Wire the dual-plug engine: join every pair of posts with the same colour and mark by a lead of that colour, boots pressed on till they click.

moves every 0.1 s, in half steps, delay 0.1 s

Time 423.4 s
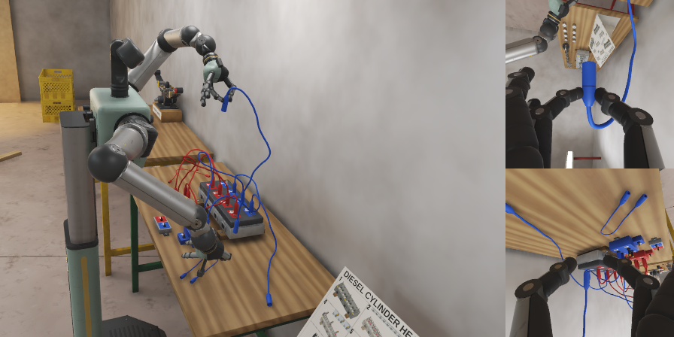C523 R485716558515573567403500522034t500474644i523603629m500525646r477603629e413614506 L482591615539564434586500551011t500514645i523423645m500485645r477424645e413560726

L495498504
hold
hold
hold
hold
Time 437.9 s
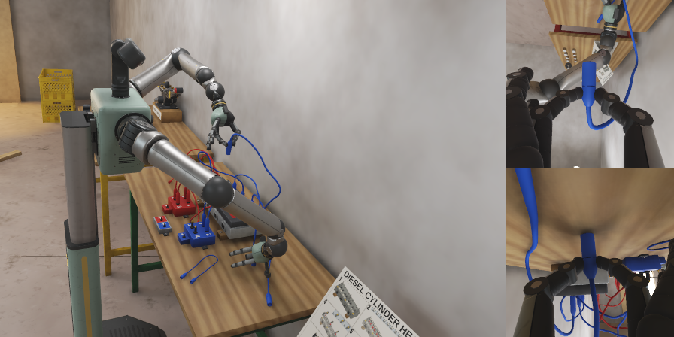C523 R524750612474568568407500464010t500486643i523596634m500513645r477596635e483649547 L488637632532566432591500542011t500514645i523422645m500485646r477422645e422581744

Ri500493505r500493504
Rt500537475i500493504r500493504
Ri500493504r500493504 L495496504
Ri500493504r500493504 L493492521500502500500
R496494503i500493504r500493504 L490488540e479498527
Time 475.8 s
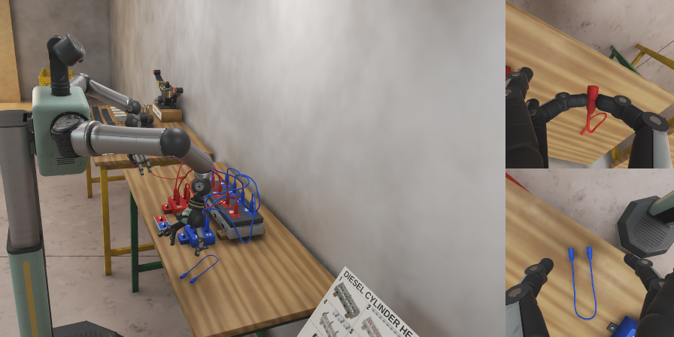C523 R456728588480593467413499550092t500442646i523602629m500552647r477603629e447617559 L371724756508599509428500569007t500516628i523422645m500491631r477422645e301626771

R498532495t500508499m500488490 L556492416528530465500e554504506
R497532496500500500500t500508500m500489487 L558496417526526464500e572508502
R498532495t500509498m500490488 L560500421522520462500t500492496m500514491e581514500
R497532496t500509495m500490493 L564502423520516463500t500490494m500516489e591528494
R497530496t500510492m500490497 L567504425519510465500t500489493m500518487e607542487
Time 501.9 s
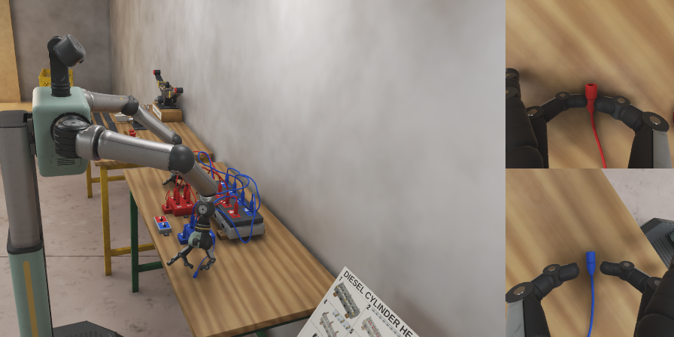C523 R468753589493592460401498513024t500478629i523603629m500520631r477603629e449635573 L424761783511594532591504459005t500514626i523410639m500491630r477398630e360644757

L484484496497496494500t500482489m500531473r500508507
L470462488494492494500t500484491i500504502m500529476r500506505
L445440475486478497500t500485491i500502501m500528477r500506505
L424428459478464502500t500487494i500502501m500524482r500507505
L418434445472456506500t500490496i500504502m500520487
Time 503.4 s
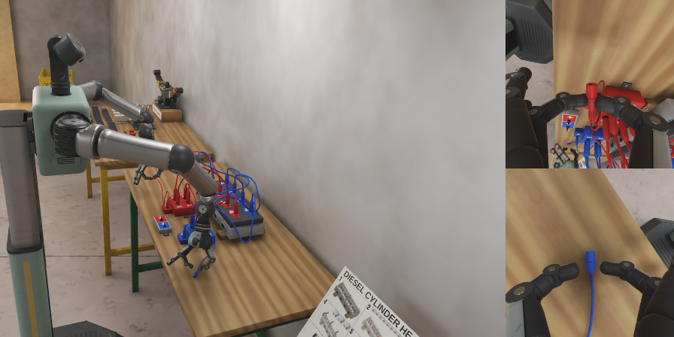C523 R468753590493591460401498513024t500478629i523603629m500520631r477603629e449635573 L392733740520594474580500560006t500515628i523421644m500491630r477414641e314633772

L510486401474452472500r500506503
L518488398475454471500
L526488392477454467500
L536492390480458465500r500503501e513536498
L542496391483460464500e543558496
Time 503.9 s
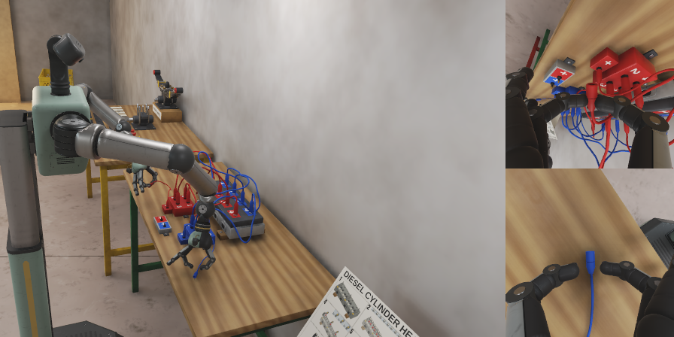C523 R468753590493591460401498513024t500478629i523603629m500520631r477603629e449635573 L398729712556577470547500588006t500515628i523423645m500491630r477420644e300637770

L550500398487464466500e567584488
L553506401490466468500e585614473
L559518407494470469500
L564532410496474473500
L556540425498480478500
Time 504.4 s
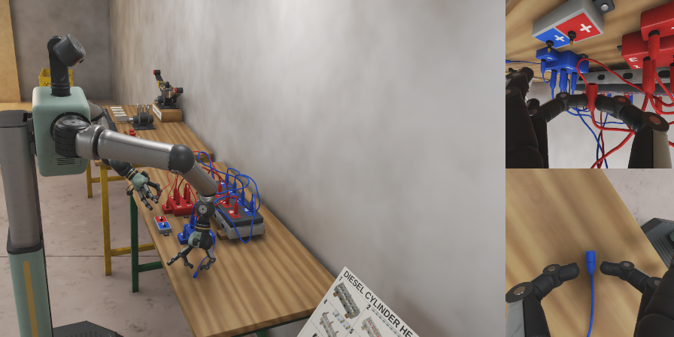C523 R468753590493591460401498513024t500478629i523603629m500520631r477603629e449635573 L414730687583554485517501599006t500515628i523423645m500491630r477422645e318662764

L537540452500488487500
L517528477
L505512491t500488494m500522483
L498502499501500498500t500492497i500502501m500517488r500502501
L498500499t500495498m500513491r500503501
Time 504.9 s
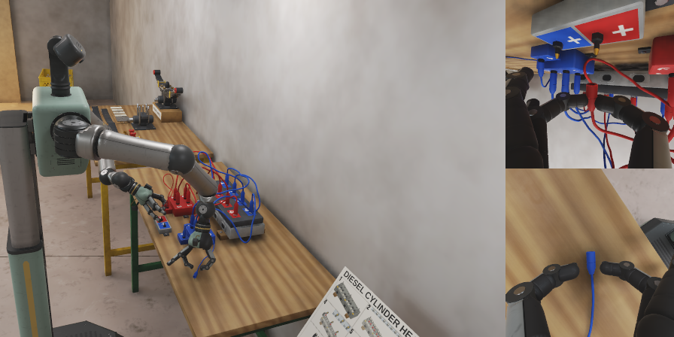C523 R468753589493592460401498513024t500478629i523603629m500520631r477603629e449635573 L421737678588548492510500600006t500515628i523423645m500491630r477422645e329681751

Lt500495498i500501501r500502501
Lr500499500
Li500499500m500512491
hold
L496502500500500496500
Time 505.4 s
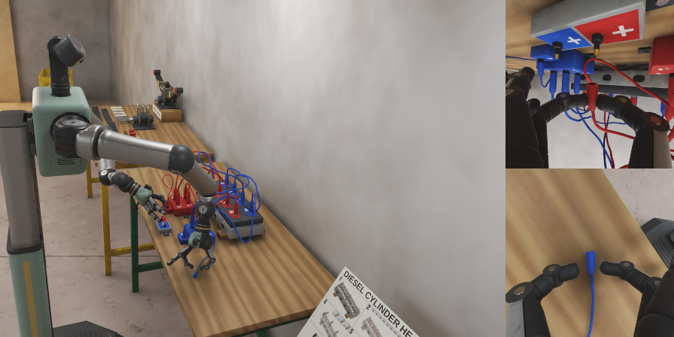C523 R468753589493592460401498513024t500478629i523603629m500520631r477603629e449635573 L421738678588547492510500600007t500516629i523423646m500492630r477423645e329682751

L491508500501500485500e499514486
L488514498504500475500
L487514500508500472500
L487514500507500474500
L488516501505500473500
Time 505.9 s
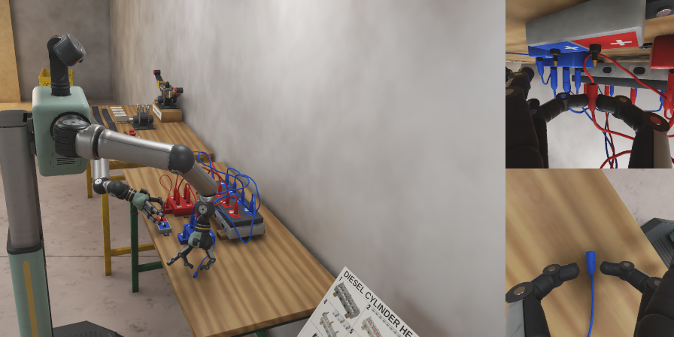C523 R468753589493592460401498513024t500478629i523603629m500520631r477603629e449635573 L419740678595531493509495599007t500516629i523423646m500492630r477422645e327687746

L491518500503500477500m500512492
L494520499
L496518500
L495512502
L494506499
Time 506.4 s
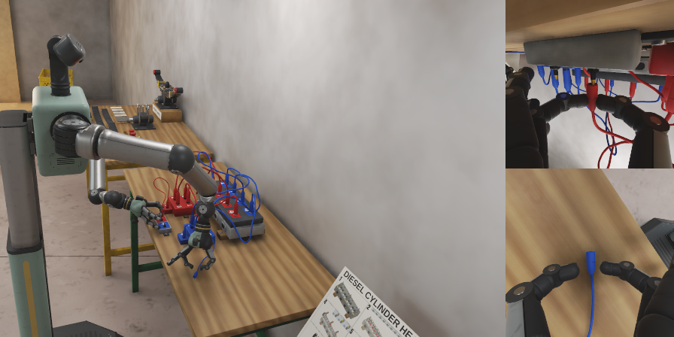C523 R468753589493592460401498513024t500478629i523603629m500520631r477603629e449635573 L418745679598520493509491599007t500516629i523423646m500492630r477422645e325692741

L498502499
L500502500
L500502500
Lt500492496m500514490
Lt500490495m500516489
Lt500488494m500518487
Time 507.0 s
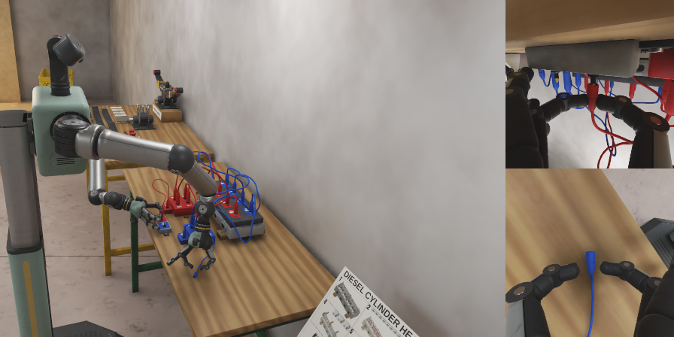C523 R468753590493592460401498513024t500478629i523603629m500520631r477603629e449635573 L418746679598520493509492599007t500516629i523423645m500492630r477422645e325693740

Lt500487493m500520485
Lt500486492m500522483
L498506499t500480486i500499499m500530472r500499499
L498514499t500477483m500533466
L498520499t500476482m500535464
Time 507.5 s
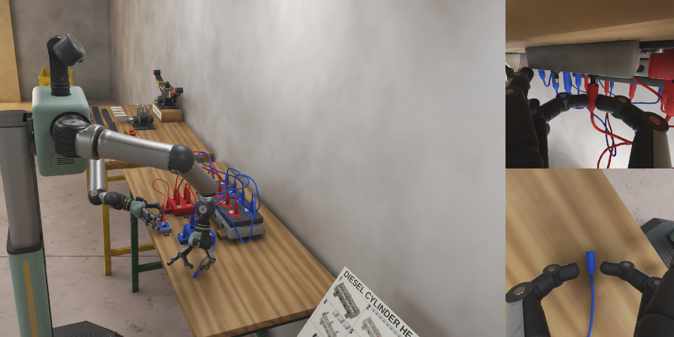C523 R468753590493591460401498513024t500478629i523603629m500520631r477603629e449635573 L418746679598520493509492599006t500515628i523422645m500492630r477422645e325693740

L498526499i500502501
L496526500t500476483e508510489
Lt500476482m500535466r500501500
hold
hold
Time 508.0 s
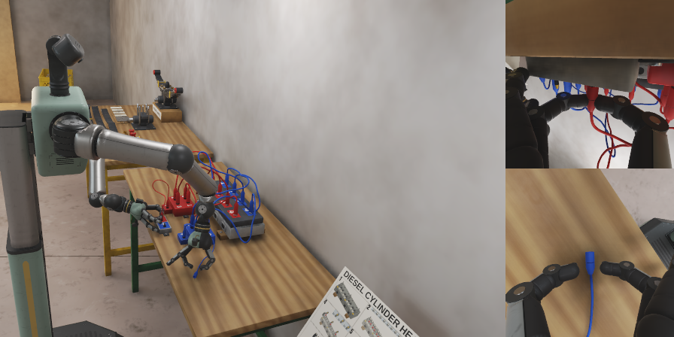C523 R467753589493592460401498513024t500478629i523603629m500520631r477603629e449635573 L418748679598518493509492599005t500514628i523418643m500492630r477422645e326694739

hold
hold
L496510498
L496504498t500481487i500503502m500529475
L496502498t500493496i500501500m500512493
Lt500501500i500500499m500501500
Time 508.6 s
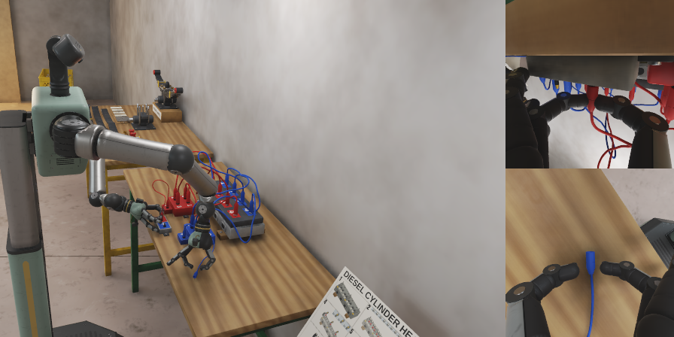C523 R468753590493591460401498513024t500478629i523603629m500520631r477603629e449635573 L418748679598520493509492599005t500514628i523419643m500492630r477423645e326693739

Li500500499m500501500
Lt500501500m500500499
Li500499500m500500499
Lt500502499i500497499m500497499r500497499
Lt500506500i500491496m500491499r500490495
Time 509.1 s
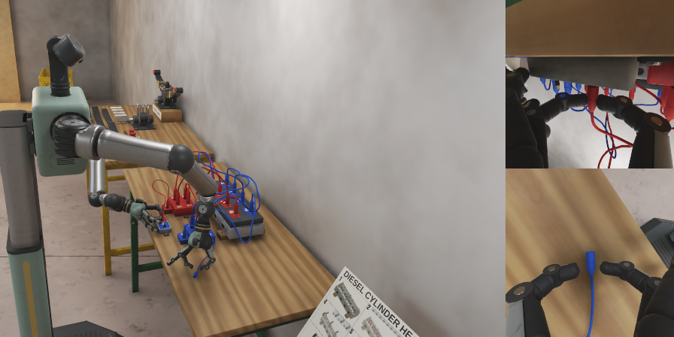C523 R468753589493592460401498513024t500478629i523603629m500520631r477603629e449635573 L418749679598520493509492599009t500517628i523419642m500490631r477423645e326694739

Lt500511501i500487492m500486500r500486493
Lt500513501i500486491m500487500r500483490
Lt500507501i500489492m500493500
Lt500501500i500492494r500489492
Lt500497500i500495496r500492494
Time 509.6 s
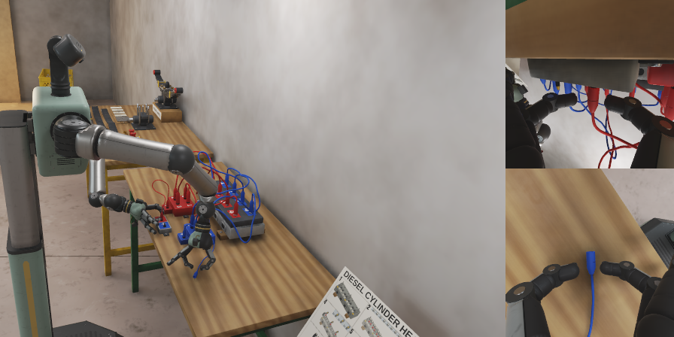C523 R468753589493592460401498513024t500478629i523603629m500520631r477603629e449635573 L418749678598520493509492599034t500528629i523403634m500477630r477406636e326694739

Li500496497
L495498502
L475492505501500503500r500499499
L451482510501502507500
L428470525501508514500
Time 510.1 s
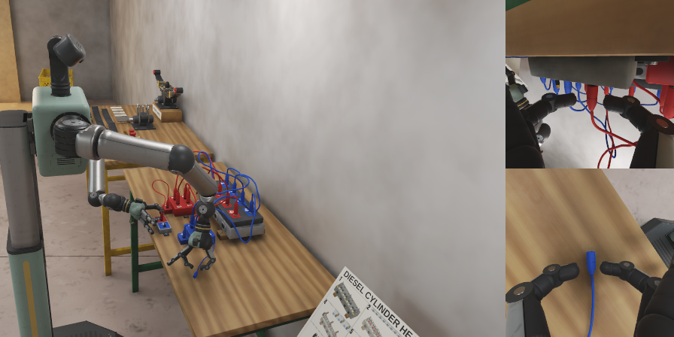C523 R468753589493592460401498513024t500478629i523603629m500520631r477603629e449635573 L416748679598521493509491599031t500525628i523397629m500477630r477398629e325693740

L413458544501512523500
L413452560501512528500e441388593
L421446571505512530500r500498498
L429446578506510531500
L436446582506508531500
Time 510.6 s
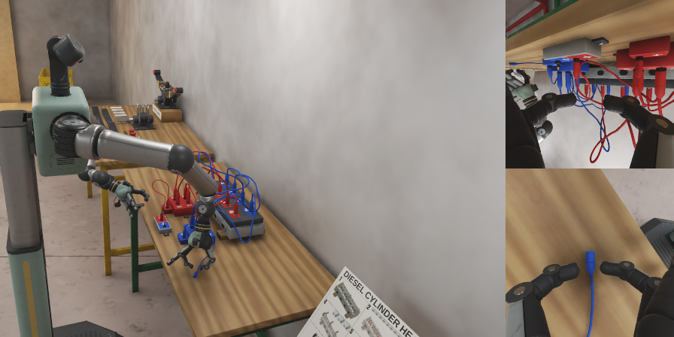C523 R468753590493591460401498513024t500478629i523603629m500520631r477603629e449635573 L395737692590542486519492598031t500525629i523397629m500477630r477399631e309669761

L444446588506508528500
L448448593505510525500
L453450597506510523500
L458452600506510523500
L461452604504510522500
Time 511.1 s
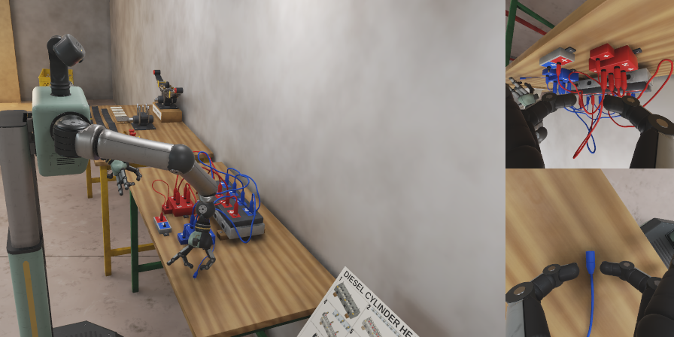C523 R468753590493591460401498513024t500478629i523603629m500520631r477603629e449635573 L380724715575563482529493596031t500525629i523397629m500477630r477399631e278630764

L464454606503510520500
L469456606503510520500e460476469
L471458609503512520500
L475458607502512517500
L477460603500512516500
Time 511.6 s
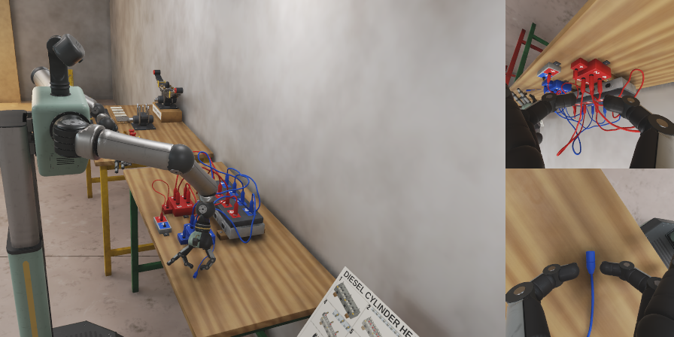C523 R468753590493591460401498513024t500478629i523603629m500520631r477603629e449635573 L370712744560577477539496592031t500525629i523397629m500477630r477399631e261618754

L484468580500510513500
L492478550500508509500
L497488523
L500496504
hold
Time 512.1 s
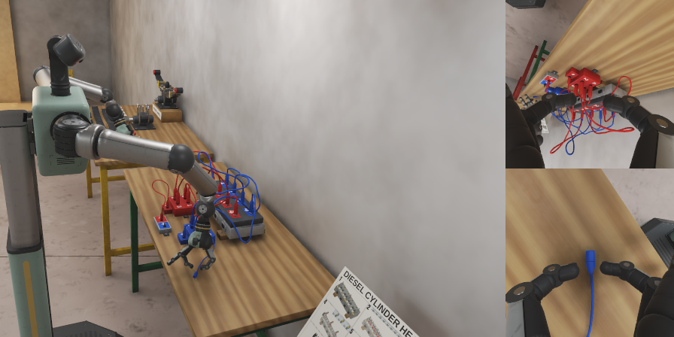C523 R468753590493591460401498513024t500478629i523603629m500520631r477603629e449635573 L365705762550582473547501588031t500525629i523397629m500477630r477399631e263617755

hold
hold
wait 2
L499500497
hold
L499498497
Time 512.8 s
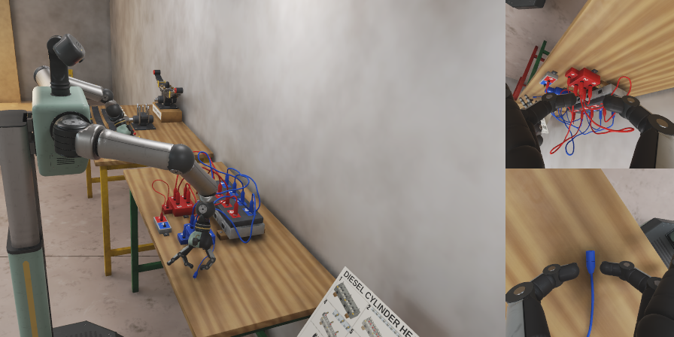C523 R468753590493591460401498513024t500478629i523603629m500520631r477603629e449635573 L365706762550582473547501588031t500525629i523397629m500477630r477399631e264617755

hold
hold
R496506491503504499500
R493512487503508499500
R494518490503506499500
R496522495
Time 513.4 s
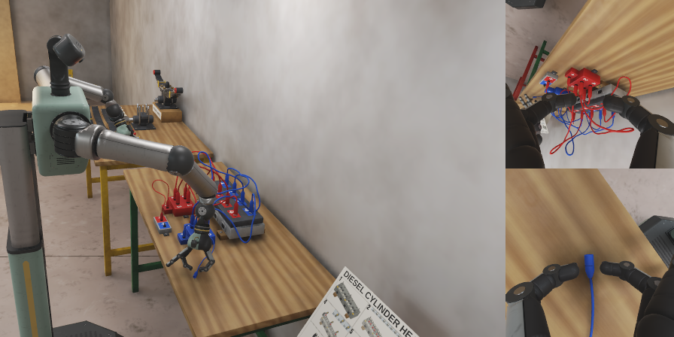C523 R467755588492592461401498517024t500478629i523603629m500520631r477603629e449636572 L365706762550582473547501588031t500525629i523397629m500477630r477399631e264617756

R497522496
R498522499
R498518499
R499514497
hold
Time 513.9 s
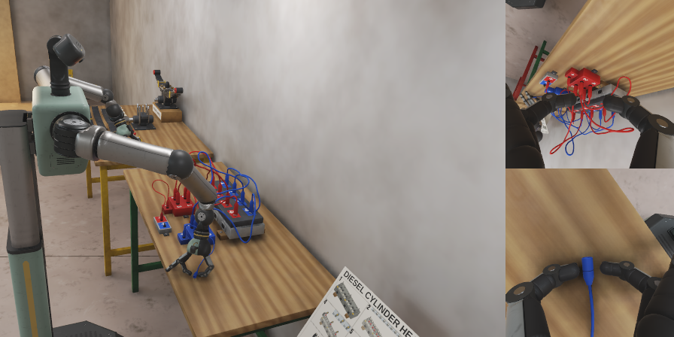C523 R467760588492592462401498517024t500478629i523603629m500520631r477604627e449640573 L365706763550582473547501588031t500525629i523397629m500477630r477399631e264617756

hold
Rt500504501m500496500
Rt500505501m500495500
Rm500495500
Rt500504501m500495500
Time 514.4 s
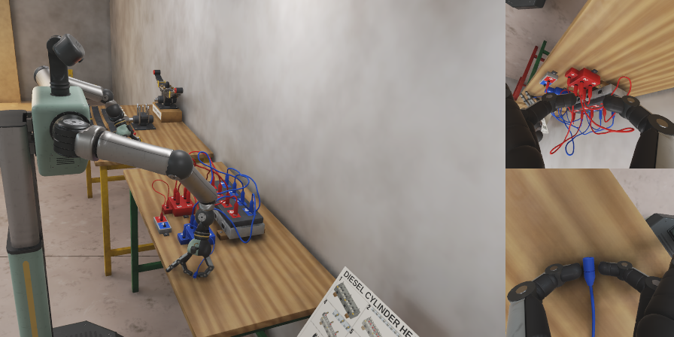C523 R467761588491592462401498517017t500482628i523603629m500517631r477605627e449640573 L365706762550582473547500588031t500525629i523397629m500477630r477399631e264617756

Rm500495500
Rt500502501m500495500
Rt500503501m500495500
Rt500502498i500499501m500493496r500497503
Rt500512492i500496504m500479485r500496504
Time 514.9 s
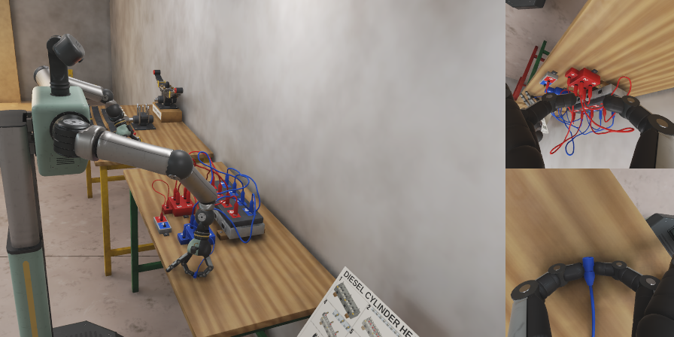C523 R467760588492592462401498517009t500485629i523603629m500512631r477605627e449640573 L365706762550582473547500588031t500525629i523397629m500477630r477399631e264617756

Rt500520485i500494505m500469472r500494505
Rt500522483i500494505m500467468
Rt500524483i500492506m500466468
Rt500524482i500494504m500465467r500494505
Rr500493506
